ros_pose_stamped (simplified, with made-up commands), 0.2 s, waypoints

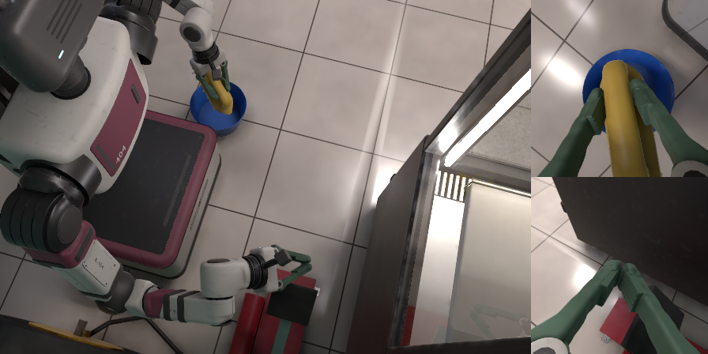R 499 -112 344, 72 43 -54, 38 -90 -21, 0. L 165 324 192, 29 -21 -93, -59 -81 0, 24. Camera 451 -321 1379, -7 34 -94, 96 27 2
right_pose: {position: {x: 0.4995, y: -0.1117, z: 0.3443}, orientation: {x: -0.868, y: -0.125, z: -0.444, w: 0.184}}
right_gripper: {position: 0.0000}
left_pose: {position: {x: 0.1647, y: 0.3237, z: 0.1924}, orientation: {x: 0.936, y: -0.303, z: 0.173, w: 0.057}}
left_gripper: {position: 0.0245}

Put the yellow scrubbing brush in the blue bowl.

right_pose: {position: {x: 0.4996, y: -0.1116, z: 0.3443}, orientation: {x: -0.868, y: -0.125, z: -0.444, w: 0.184}}
right_gripper: {position: 0.0003}
left_pose: {position: {x: 0.1650, y: 0.3236, z: 0.1926}, orientation: {x: 0.936, y: -0.303, z: 0.170, w: 0.056}}
left_gripper: {position: 0.0000}
